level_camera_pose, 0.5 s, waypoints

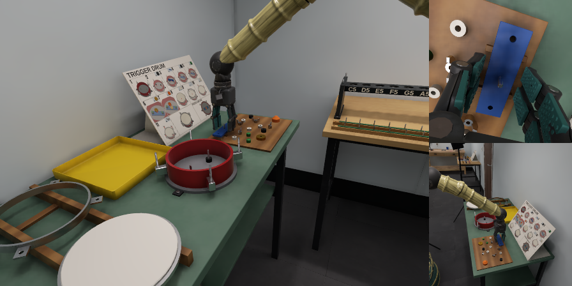R 16 385 945, -1 100 0, -88 0 48, 50. Base. Camera 417, -3 44 90, 100 6 0
R504596486499600500412500548050 B500500500

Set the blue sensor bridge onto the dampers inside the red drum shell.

R504598486499600500412500548010
